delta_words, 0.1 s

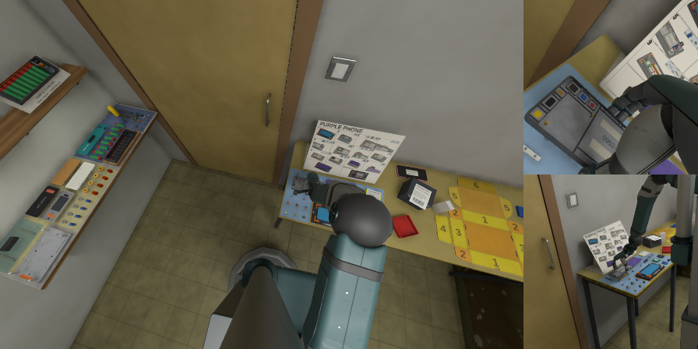R 241 852 317, 3 100 0, 25 0 97, 71, tips 16 4 125, 21 90 125, 4 90 125. Base. Head 100 66. Camera 908, 0 91 41, 100 0 0

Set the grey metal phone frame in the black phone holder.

R left 4 up 2 near 14 tipaway 0 close 15t501520500i500487500m500493500 B500500500 E499500
